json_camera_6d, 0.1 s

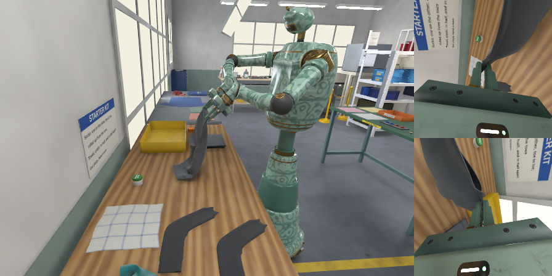R -14 -186 1389, -72 66 18, -68 -66 -30, 4. L 7 -107 1201, -72 66 20, 69 65 31, 9. Base. Camera 1518, 2 -93 -36
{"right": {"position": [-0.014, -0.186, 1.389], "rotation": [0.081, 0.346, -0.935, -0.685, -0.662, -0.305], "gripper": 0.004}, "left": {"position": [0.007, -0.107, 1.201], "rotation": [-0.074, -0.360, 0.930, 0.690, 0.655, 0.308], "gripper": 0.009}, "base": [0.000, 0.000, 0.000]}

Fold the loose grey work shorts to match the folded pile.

{"right": {"position": [-0.018, -0.185, 1.389], "rotation": [0.082, 0.347, -0.934, -0.687, -0.660, -0.305], "gripper": 0.001}, "left": {"position": [0.003, -0.106, 1.201], "rotation": [-0.074, -0.360, 0.930, 0.693, 0.652, 0.307], "gripper": 0.005}, "base": [-0.001, 0.000, 0.000]}
